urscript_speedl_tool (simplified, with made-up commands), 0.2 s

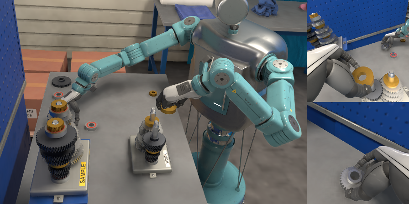R -268 849 1031, 14 91 -39, -94 0 -33, 33, tips 13 13 125, 21 80 126, 6 43 68. L 106 597 851, -12 90 41, 95 0 30, 29, tips 16 -16 124, 16 -75 125, 6 -45 63. Base. Camera 879, 5 57 82, 100 -10 0

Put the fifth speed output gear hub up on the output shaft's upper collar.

right: speedl(in_tool([0.115, -0.088, -0.108, 0.08, 0.00, -0.13]), a=5)
right: rq_move(205)
right: set_thumb([0.004, -0.043, 0.020])
right: set_index([-0.006, 0.040, 0.021])
right: set_middle([0.000, 0.000, -0.009])
left: speedl(in_tool([0.000, 0.000, 0.000, 0.00, 0.00, 0.00]), a=5)
left: rq_move(218)
left: set_thumb([0.000, 0.000, 0.000])
left: set_index([0.000, 0.000, 0.000])
left: set_middle([0.000, 0.000, 0.000])
set_base([0.000, 0.000, 0.00])
